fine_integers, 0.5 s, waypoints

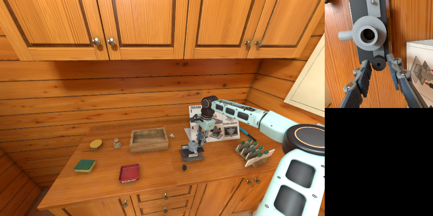R 557 -87 127, 0 0 -100, 93 36 0, 33. Base. Camera 11 140 662, 88 5 -48, 6 -100 0
55700,-8726,12695,17757,25897,76,3339,0,0,0

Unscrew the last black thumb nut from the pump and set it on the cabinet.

55725,-8687,12662,28632,12844,55,3343,-5,0,0
